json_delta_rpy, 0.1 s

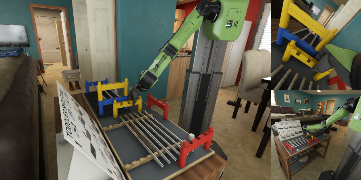R 313 -578 84, -12 -7 -99, -86 -49 14, 12, tips 15 37 126, 22 65 127, 2 64 130, -10 40 66. Base. Camera 1081 -553 441, -94 -2 -34, -3 100 3

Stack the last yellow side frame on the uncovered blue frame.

{"arm": {"position": {"x": 0.0, "y": 0.0, "z": 6.0}, "grip": 0.00}}
